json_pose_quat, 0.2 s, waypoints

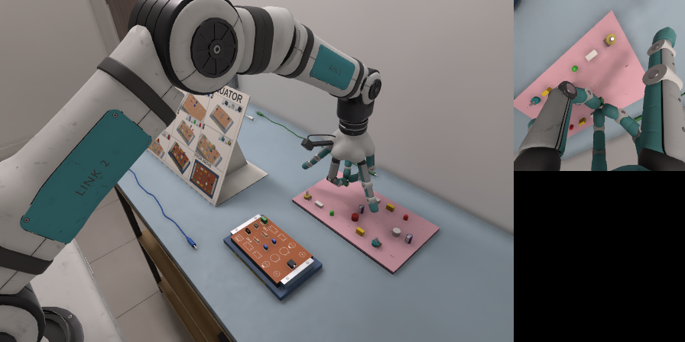R 732 51 872, 0 0 -100, 100 -3 0, 7, tips 0 -11 132, 106 -34 136, 7 9 133, -7 9 133, -106 -35 135. Base. Camera 195 -317 1403, 47 64 -61, 77 -63 -7
{"arm": {"position": [0.732, 0.051, 0.872], "rotation": [0.000, 0.717, 0.697, 0.001], "gripper": 0.007, "thumb": [0.000, -0.011, 0.132], "index": [0.106, -0.034, 0.136], "middle": [0.007, 0.009, 0.133], "ring": [-0.007, 0.009, 0.133], "little": [-0.106, -0.035, 0.135]}, "base": [0.000, 0.000, 0.000]}

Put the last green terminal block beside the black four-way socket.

{"arm": {"position": [0.691, 0.060, 0.875], "rotation": [-0.001, 0.716, 0.699, 0.000], "gripper": 0.004, "thumb": [0.000, -0.010, 0.132], "index": [0.109, -0.036, 0.132], "middle": [0.006, 0.008, 0.132], "ring": [-0.006, 0.008, 0.132], "little": [-0.108, -0.035, 0.133]}}
